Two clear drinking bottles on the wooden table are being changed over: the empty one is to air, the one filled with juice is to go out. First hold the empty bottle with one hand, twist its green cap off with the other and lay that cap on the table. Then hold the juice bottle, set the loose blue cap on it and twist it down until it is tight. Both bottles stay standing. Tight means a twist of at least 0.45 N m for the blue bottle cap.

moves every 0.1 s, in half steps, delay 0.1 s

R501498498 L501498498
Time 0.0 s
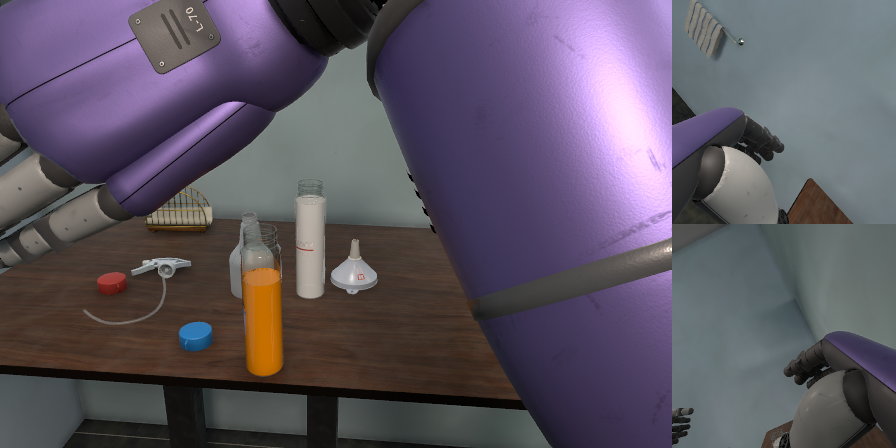C521 R573524481435526428426457551168t526482716i537682718m507683719r478684713l451681680e742571463 L445521359450543575572472564168t526518716i537318718m507317719r478316713l451319680e558570260

hold
Li501500500m501500500r500518502l500504502
Li503500500m502500500r501572489l503539511
L502498497i504500500m503500500r503602448l510593492
Lm503500500r504583408l513603443
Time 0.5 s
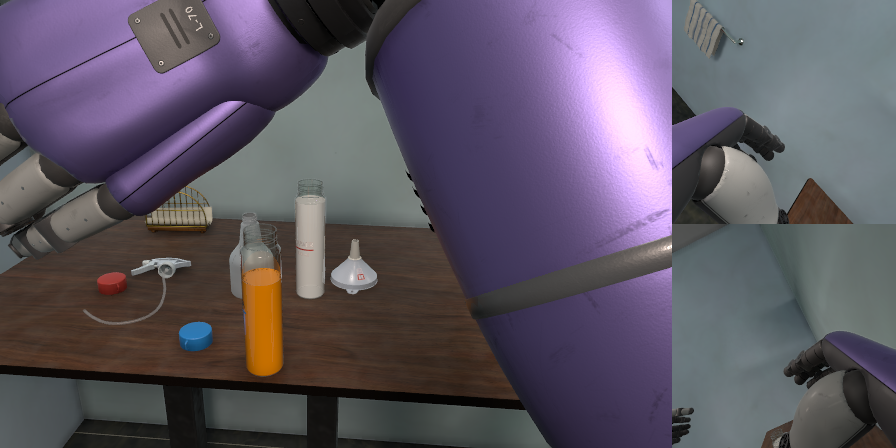C521 R573524481435526428426457551168t526482716i537682718m507683719r478684713l451681680e742571463 L445521359450543575572472564168t526518716i540318718m509317719r479395695l455371690e558570260

Lr503535422l508562421
Lr501505461l502515441
Ll500499479
Lr501500497l502501495
Ll501500497
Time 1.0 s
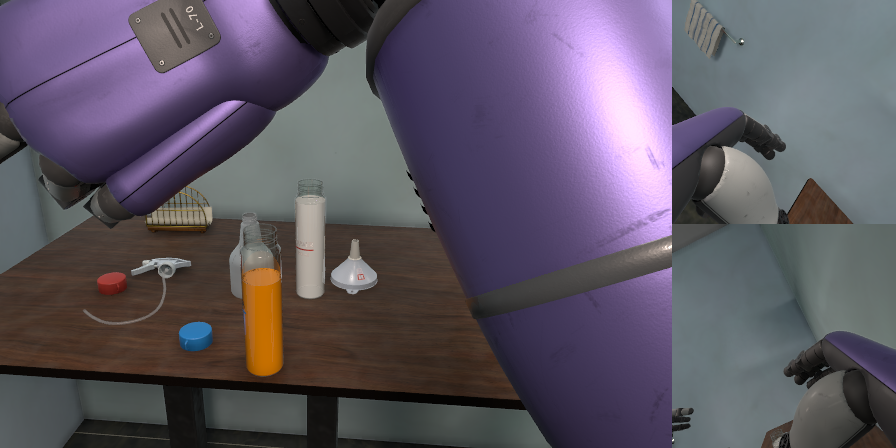C521 R573524481435526428426457552168t526482716i537682718m507683719r478684713l451681680e742571463 L445521359450543575572472564168t526519716i541318718m511317719r482430617l463434609e558570260

Ri501500500m501500500r500482502l500496502 Ll501499497
Ri503500500m502500500r501428488l503461511
Ri504500500m503500500r503398448l510407492 Ll500499498
Rm503500500r504417408l513397443 Ll500499498
Rr504464428l508438421
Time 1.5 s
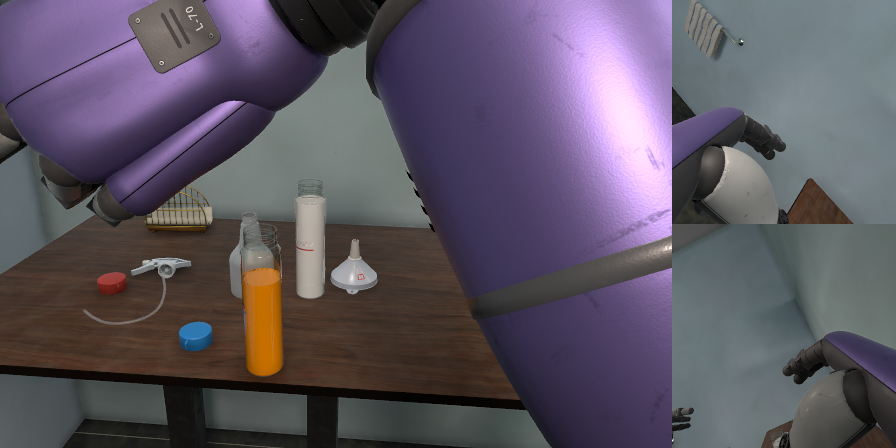C521 R573524481435526428426457551168t526481716i541682718m510683719r481575656l460582667e742571463 L445521359450543575572472564168t526519716i541318718m511317719r483430616l463432605e558570260

Rl502485441
Rl500501479
Rt500501500i501498501m500499500r500501492l501502491 Lt500499500i501502501m500501500
R509512501498504499500t500509502i500488501m500491500 L506500513496510502500t500491502i501512501m500509500
R523532504498508496500t500514502i500486501m500488500r500501495 L513504540491528504500t500486502i500514501m500512500
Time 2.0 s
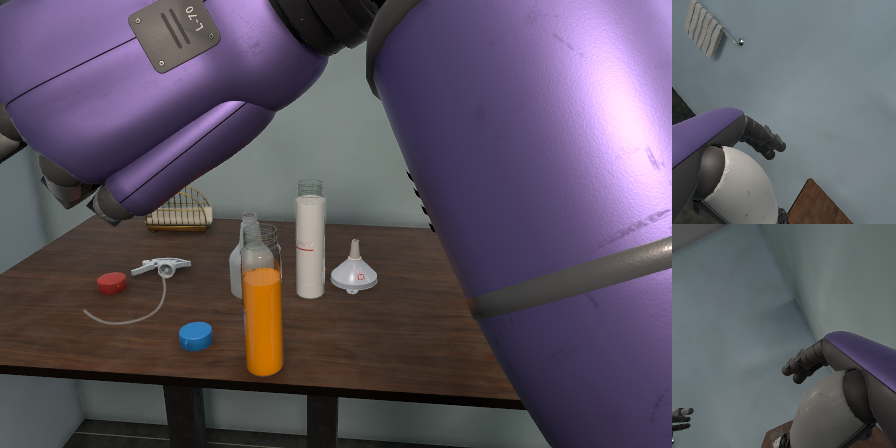C521 R573525482435526429426458552168t526483717i541677720m511680719r483570617l463568605e743571463 L446521360452543576574474562168t526517716i542323720m511320719r483430616l463432605e558570259

R535552507494516494500t500513501i500489500m500488500 L521508563484542507500t500487501i500511500m500512500e458470461
R541562510492522490500t500508500i500490499m500488500 L527510576482552510500t500492500i500510499m500512500e448458451
R540564507488526488500i500489500m500488500 L532508584479560516500i500511500m500512500e438450447
R540564507489526487500i500489500m500488500 L536508588477564519500i500511500m500512500e426440452
R540566507489526487500t500503498i500488500m500488500 L539508592477564524500t500497498i500512500m500512500e415432459
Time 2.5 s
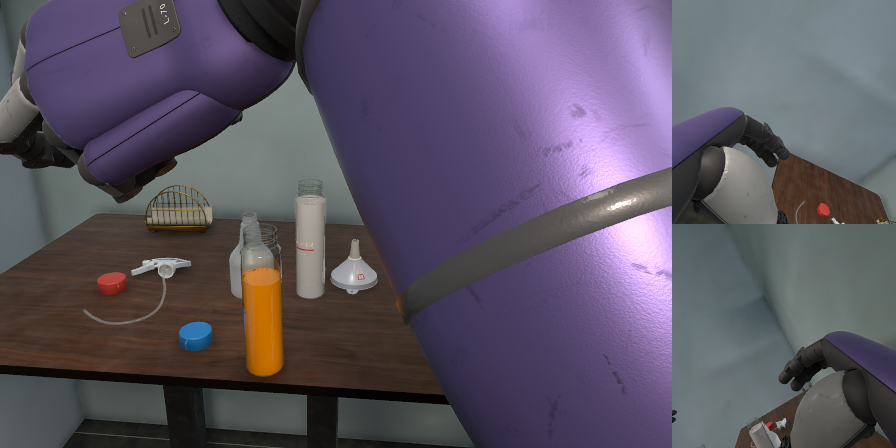C521 R582541486424528442435469570134t526498718i541657720m511659719r483570616l463568604e760574448 L455525382486556582597491523134t526502718i541343720m511341719r483430616l463432605e545558244

R537566508489526487500t500510500i500489500m500488500 L541506591478562526500t500490500i500511500m500512500e409426472
R538566506489526487500t500512500i500489500m500488500 L543506588478562529500t500488500i500512500m500512500
R536564505491524488500t500511500i500490500m500488500e495516414 L544504586480560530500t500489500i500510500m500512500
R535564504491524488500t500510500i500495500m500495500e483518411 L546504583482558531500t500489500i500505500m500505500
R531564507491524488500t500511500i500496500m500495500e477514417 L547502578484556532500t500489500i500503500m500505500e416438537
